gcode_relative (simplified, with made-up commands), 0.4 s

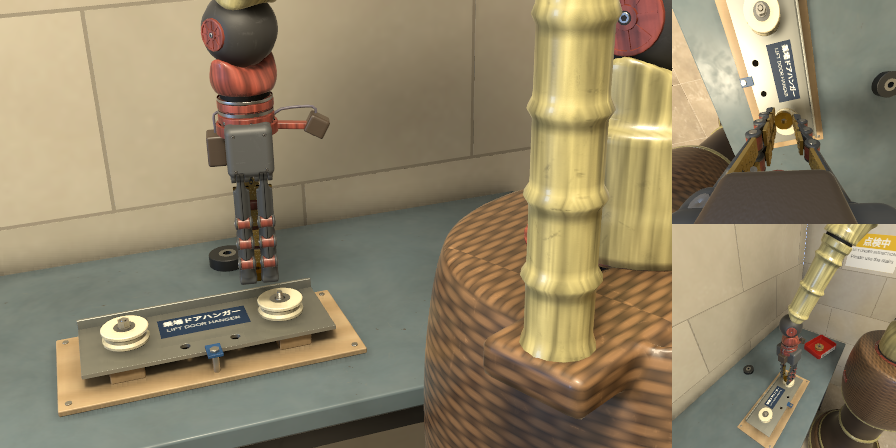R 483 79 110, 1 1 -100, 84 -54 0, 27. Camera -308 605 557, 71 -58 -39, -65 -76 -5

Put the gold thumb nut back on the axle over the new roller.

G91 G1 X-6.5 Y-15.8 Z-15.7 A-0.5 B0.0 C4.2 S0.0
